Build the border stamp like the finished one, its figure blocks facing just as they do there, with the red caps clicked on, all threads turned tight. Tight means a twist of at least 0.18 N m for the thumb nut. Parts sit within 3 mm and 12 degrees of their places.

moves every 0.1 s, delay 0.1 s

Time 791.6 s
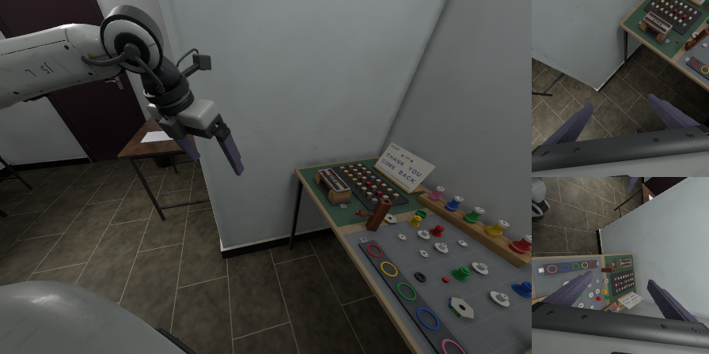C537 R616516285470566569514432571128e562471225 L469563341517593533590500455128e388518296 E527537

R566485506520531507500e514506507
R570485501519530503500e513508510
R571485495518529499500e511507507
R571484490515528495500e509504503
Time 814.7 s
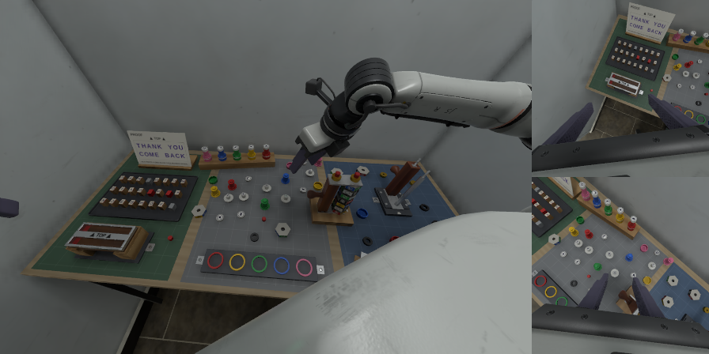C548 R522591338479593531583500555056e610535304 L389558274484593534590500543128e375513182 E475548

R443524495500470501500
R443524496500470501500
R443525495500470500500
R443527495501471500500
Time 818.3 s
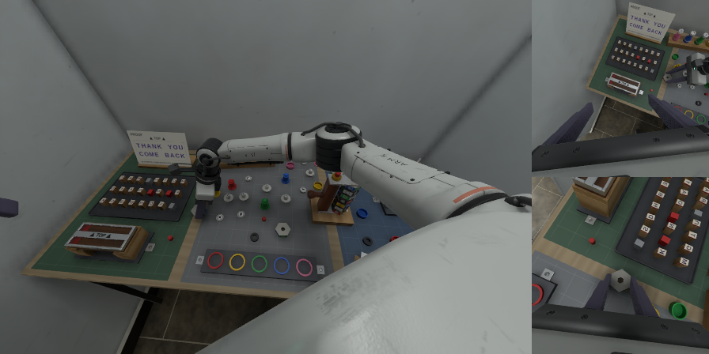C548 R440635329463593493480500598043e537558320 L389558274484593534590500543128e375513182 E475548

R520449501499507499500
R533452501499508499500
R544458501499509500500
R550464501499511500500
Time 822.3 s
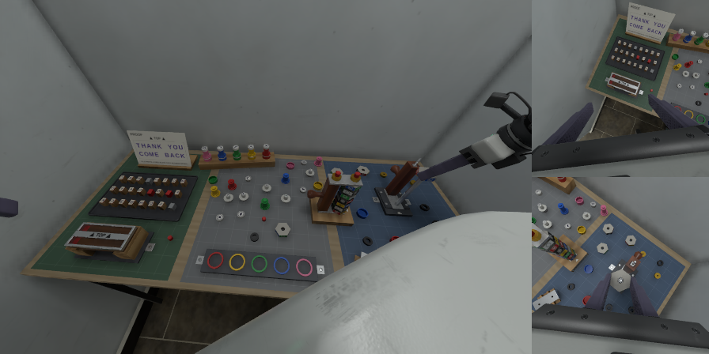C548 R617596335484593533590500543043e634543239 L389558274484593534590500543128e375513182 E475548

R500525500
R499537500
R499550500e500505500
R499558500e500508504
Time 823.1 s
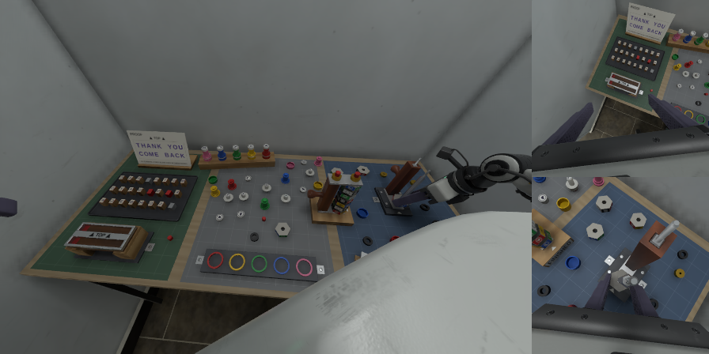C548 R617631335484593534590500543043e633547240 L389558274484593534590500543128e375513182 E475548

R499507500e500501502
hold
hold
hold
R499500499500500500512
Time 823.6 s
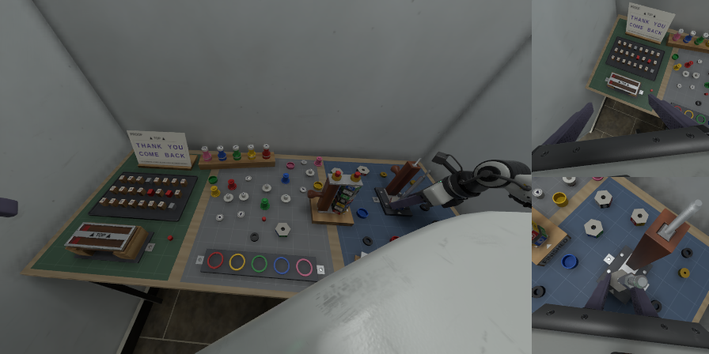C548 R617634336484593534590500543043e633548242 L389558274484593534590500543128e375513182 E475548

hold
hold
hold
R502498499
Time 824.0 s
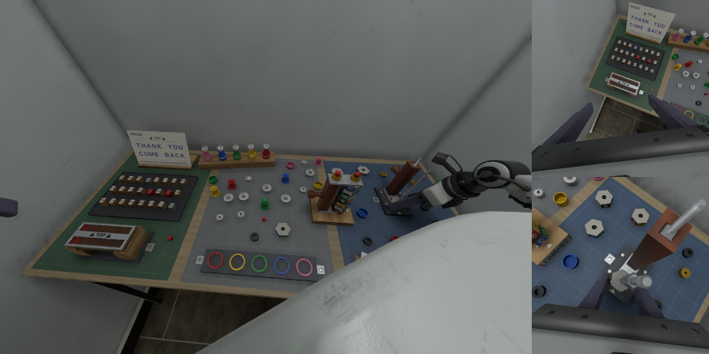C548 R617634335484593534590500543055e633548241 L389558274484593534590500543128e375513182 E475548

R505490491500504500500
R511481484500509500500
R527480486500518500500e496499475
R541487493500526500500
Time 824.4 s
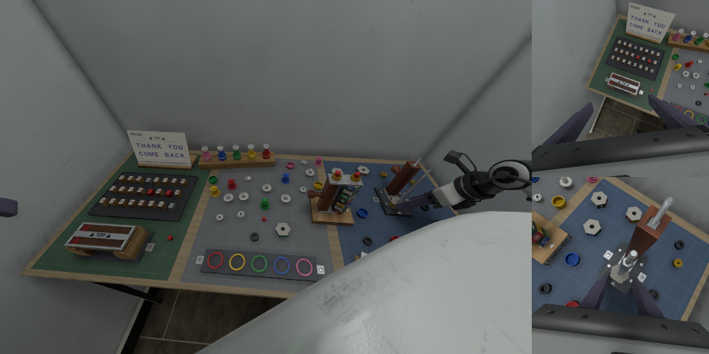C548 R621628331488593535594500534055e633546236 L389558274484593534590500543128e375513182 E475548

R546502506500527500500
R544514516500524500500e503503518
R532518516500516500500e502507519
R520516511500507499500
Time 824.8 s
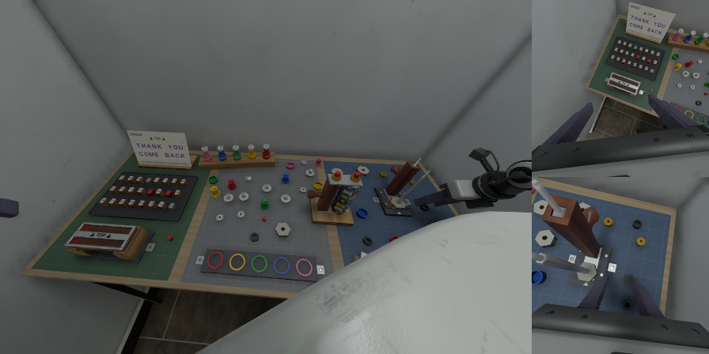C548 R640630334501593537600501497055e633547236 L389558274484593534590500543128e375513182 E475548

R509509506
R503502502
R500500500
hold
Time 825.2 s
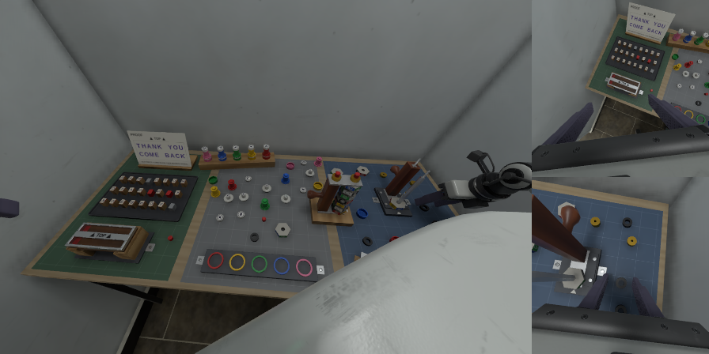C548 R644634336503593537600500493055e633549240 L389559274484593534590500543128e375513182 E475548

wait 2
R502502500
R503505499500501500500
R502506500
R501506500
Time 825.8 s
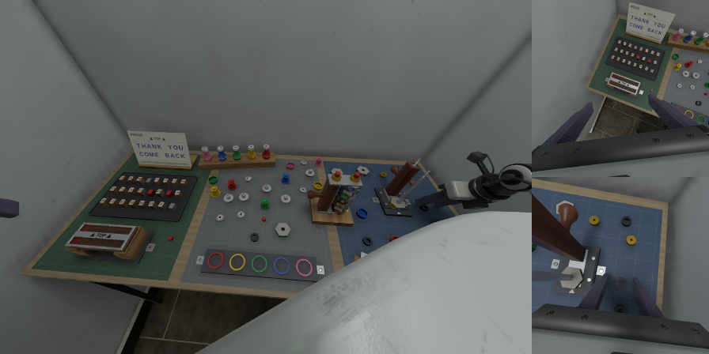C548 R644635336503593537600500493055e633549240 L389559274484593534590500543128e375513182 E475548

R500508500
R500508500
hold
R500501500
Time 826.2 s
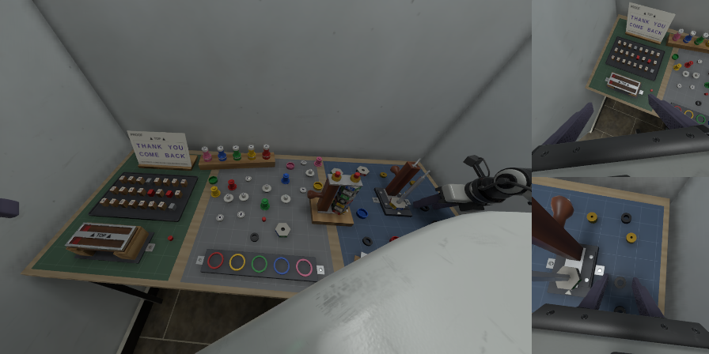C548 R644638336503593537600500493055e633549241 L389559274484593534590500543128e375513182 E475548

hold
hold
R500500500500500501460
R500500500500500500460
R500500500500500500460
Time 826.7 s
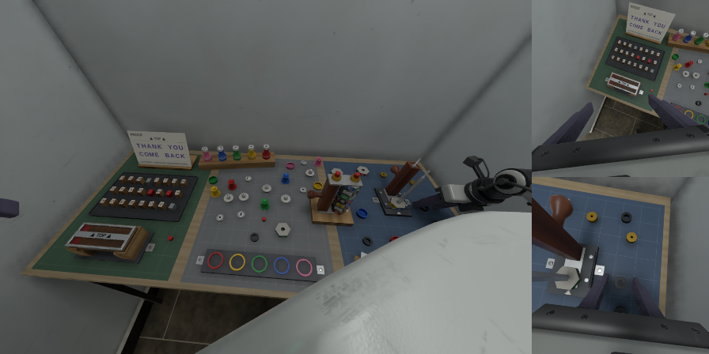C548 R644639336502593537600500493055e633550241 L389559274484593534590500543128e375513182 E475548

hold
R500500500500500500460
R500500500500500500470
hold
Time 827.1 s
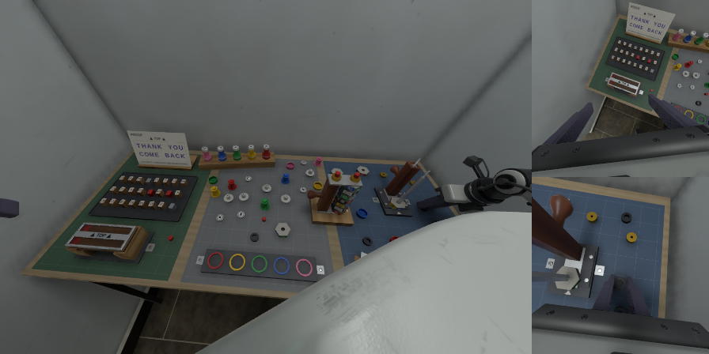C548 R644639336502593537600500493027e633550241 L389559274484593534590500543128e375513182 E475548

hold
R500494499
R499482498e500498493
R496469493e499496485
R492459485e497492474
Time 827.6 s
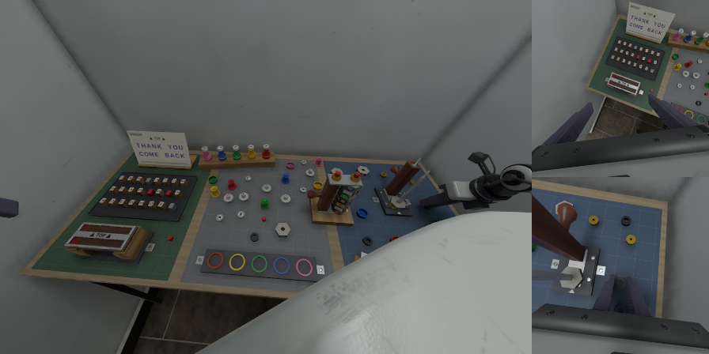C548 R644633335503593537600500492027e633549240 L389558274484593534590500543128e375513182 E475548

R488453477e495489467
R484453472
R479453472
R475452476e492489472
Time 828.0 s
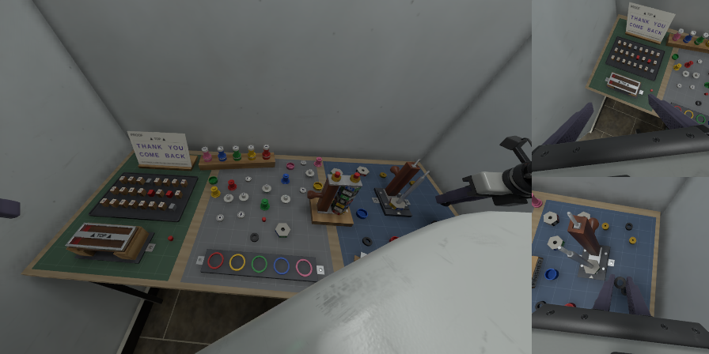C548 R638613325503593538600500492027e631545227 L389559274484593534590500543128e375513182 E475548

R472453487e496491486
R470455504e504488509
R470462523e511487529
R472472537e513491544
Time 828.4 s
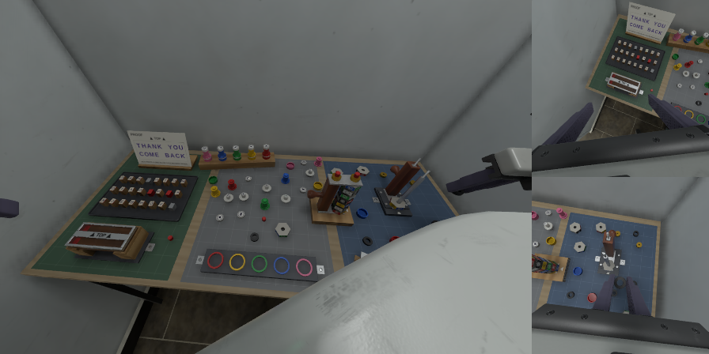C548 R626591322503593537600500492027e630538221 L389558274484593534590500543128e375512183 E475548

R478486538e511494544
R486501529
R493507517
hold
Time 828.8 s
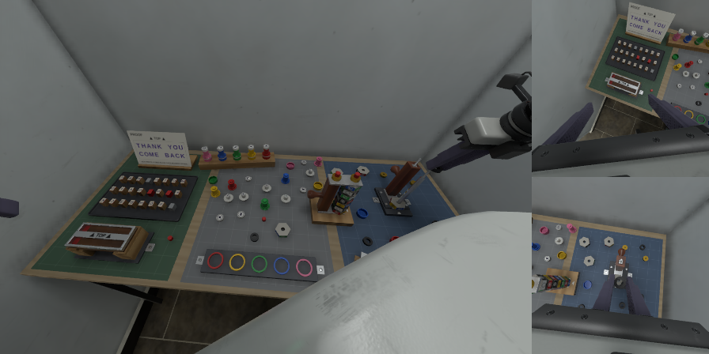C548 R618588336503593537600500493027e634536238 L389558274484593534590500543128e375513182 E475548

R500501501
hold
hold
R499507500500500499500
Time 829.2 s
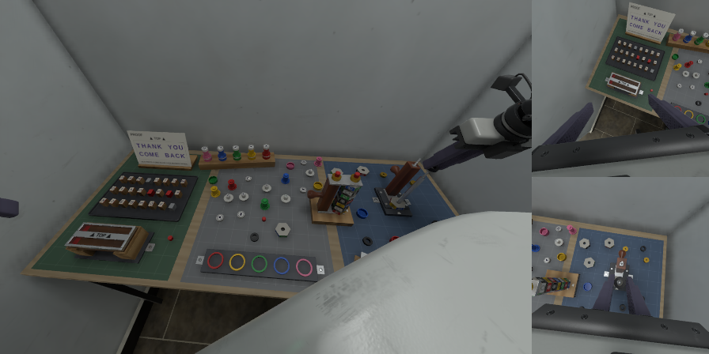C548 R618588337502593537600500493027e634536240 L389558274484593534590500543128e375513182 E475548

R499514499
R499518499
R500519500
R500517500
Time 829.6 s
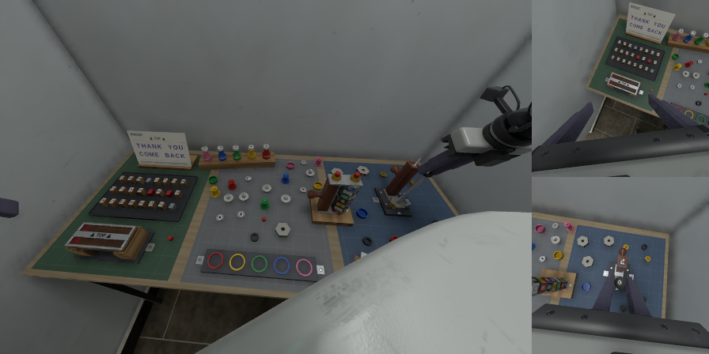C548 R617595337503593537600499493027e634535239 L389558274484593534590500543128e375513182 E475548

R500516500e500504498 Le500500500
R500522500e501504499
R500532500e501502501
R500545500e500503504 Le500500500
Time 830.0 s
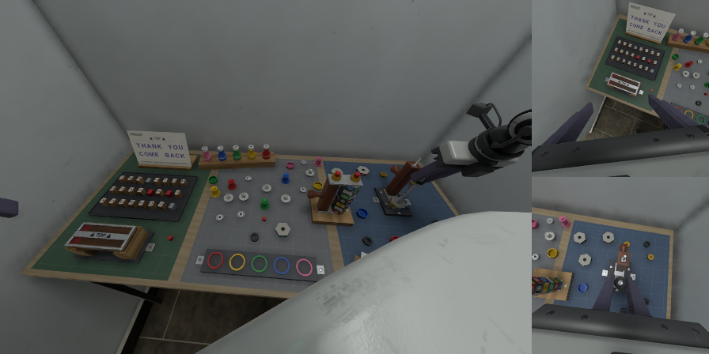C548 R617604337503593537600499493027e634536239 L389558274484593534590500543128e375513182 E475548

R500552500e501504508 Le500499501
R500547500e501503510 Le500499500
R500537500e501503509 Le500500500
R500524499
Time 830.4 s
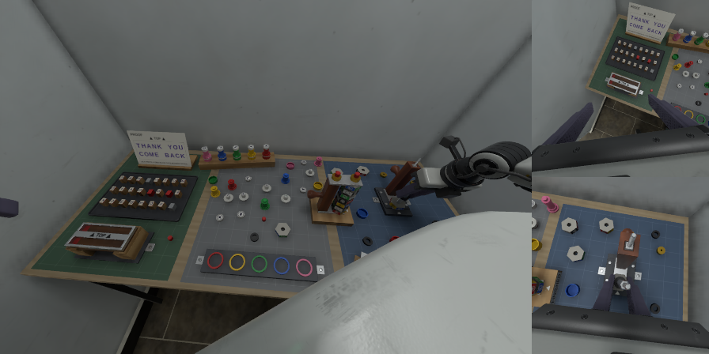C548 R617625337503593537600500493027e634538243 L389558274484593534590500543128e375513182 E475548

R500514499
R500507499
hold
R500501500500500500500
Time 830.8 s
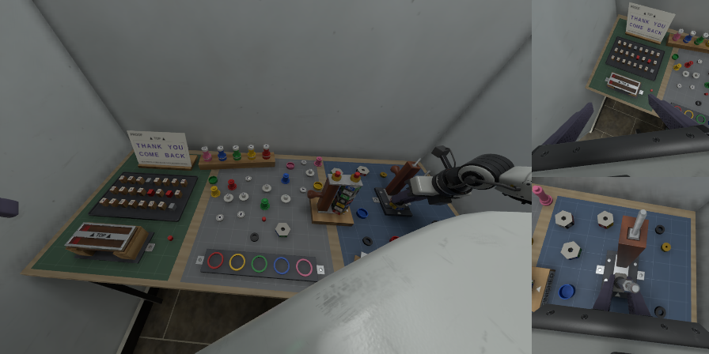C548 R617630337503593538600500493027e634538245 L389558274484593534590500543128e375513182 E475548

hold
hold
R500501500500500500530
hold
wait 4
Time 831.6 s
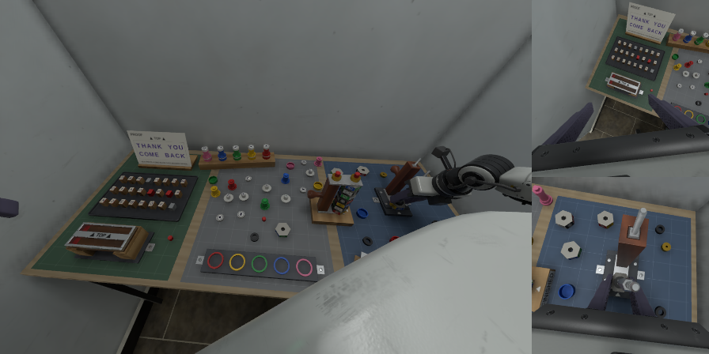C548 R617631337503593538600500492048e634538245 L389558274484593534590500543128e375513182 E475548

R499498499
R498491492
R496482485500502500500
R489470480500508500500
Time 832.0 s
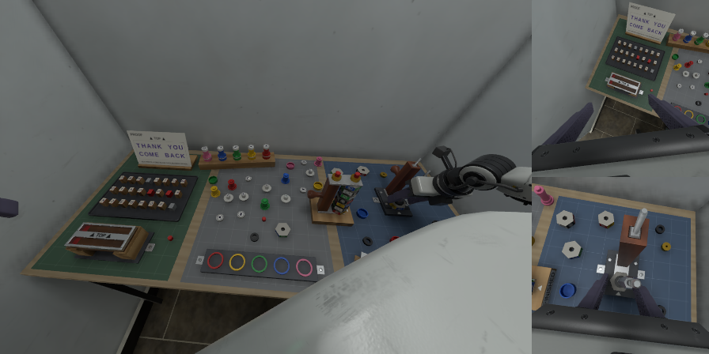C548 R617629335503593538600500493057e634538243 L389558274484593534590500543128e375513182 E475548

R479462480500515500500e498498482
R467461491499520500500e501505506
R460464506499524500500
R461471524500526500500
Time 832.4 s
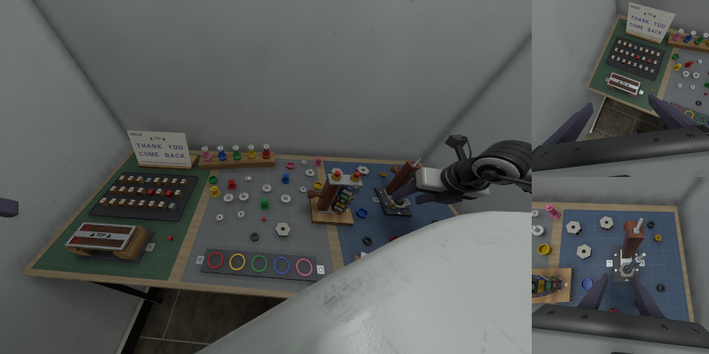C548 R608614328511593536596500473057e634538238 L389558274484593534590500543128e375513183 E475548

R466479539500526500500
R477489550500525500500
R490499556500523500500
R503508556500517501500
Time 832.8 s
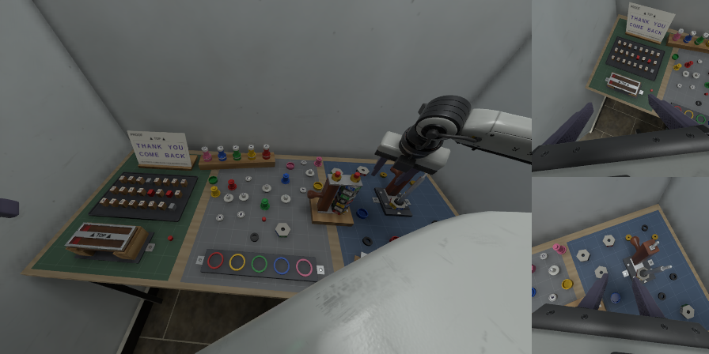C548 R594604344524593529578499438057e631537271 L389559274484593534590500543128e375513182 E475548

R512516554501512501500
R518524550501506500500
R520531546
R519539538
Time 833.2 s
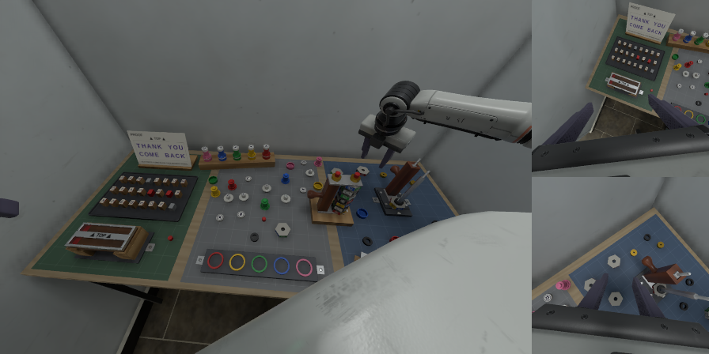C548 R597611367528593523564499423057e621537291 L389558274484593534590500543128e375513182 E475548

R515544528
R510540516
R506531507e493503508
R504517502e497500503
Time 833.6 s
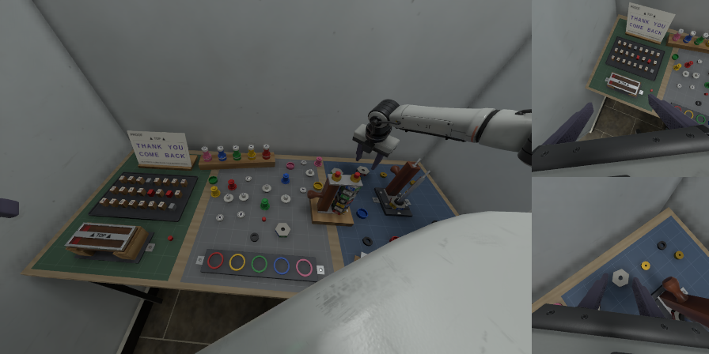C548 R603628380529593523564499424057e614541300 L389558274484593534590500543128e375513182 E475548

hold
hold
hold
hold
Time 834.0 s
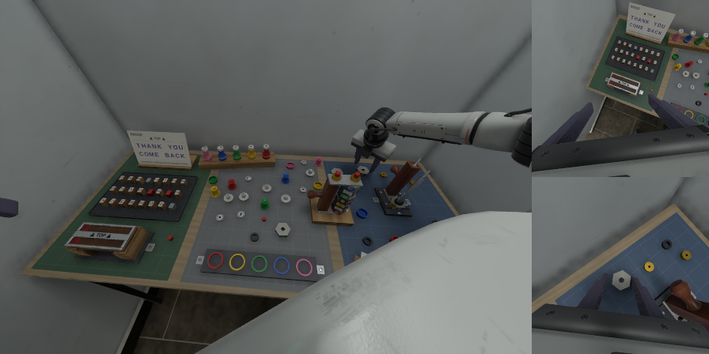C548 R604632381528593524565500424057e613540301 L389558274484593534590500543128e375513182 E475548

hold
R502503499
R503506499500499500500
R502509499
R501510500
